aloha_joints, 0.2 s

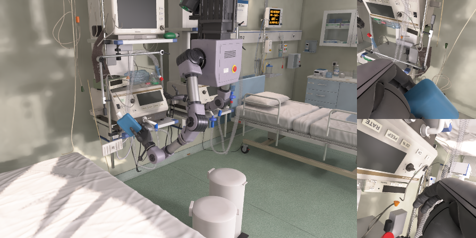R joints 10 9 65 -45 52 -100, 604 -235 503, 63 17 75, 41 75 -52, 71, tips 15 4 124, 24 90 126, 5 90 125, -15 91 122, -37 90 108. L joints -32 18 79 14 81 -117, 272 440 430, 46 47 76, -69 72 -3, 25, tips 15 -20 124, 22 -60 126, 5 -60 125, -12 -58 122, -30 -58 110. Torso joints 727. Base. Camera -962 1462 972, 62 -72 -30, -76 -65 0
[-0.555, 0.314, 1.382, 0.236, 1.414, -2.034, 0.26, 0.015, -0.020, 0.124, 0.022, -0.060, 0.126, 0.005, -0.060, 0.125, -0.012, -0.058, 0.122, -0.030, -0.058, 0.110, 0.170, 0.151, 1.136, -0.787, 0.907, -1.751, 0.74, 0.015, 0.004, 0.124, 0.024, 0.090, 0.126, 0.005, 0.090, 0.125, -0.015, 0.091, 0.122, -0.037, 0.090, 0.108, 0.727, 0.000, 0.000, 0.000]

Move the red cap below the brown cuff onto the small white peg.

[-0.557, 0.318, 1.383, 0.239, 1.416, -2.035, 0.11, 0.020, -0.072, 0.100, 0.019, -0.030, 0.111, 0.005, -0.047, 0.119, -0.011, -0.049, 0.118, -0.032, -0.055, 0.109, 0.167, 0.149, 1.139, -0.789, 0.906, -1.751, 0.75, 0.015, 0.004, 0.124, 0.024, 0.091, 0.126, 0.005, 0.090, 0.125, -0.015, 0.091, 0.122, -0.037, 0.090, 0.108, 0.727, 0.008, -0.012, 0.011]
